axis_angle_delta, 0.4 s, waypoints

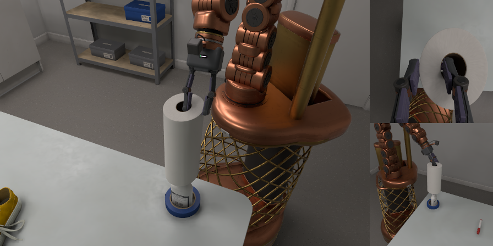R 396 299 1147, 35 42 -83, 76 -65 -1, 33. Camera 613 760 1534, -29 -70 -65, -93 37 1

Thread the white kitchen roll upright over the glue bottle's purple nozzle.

position: 0.0 0.0 -1.7; rotation: -0.82 -0.50 -0.28 0.2; gripper: 2.5
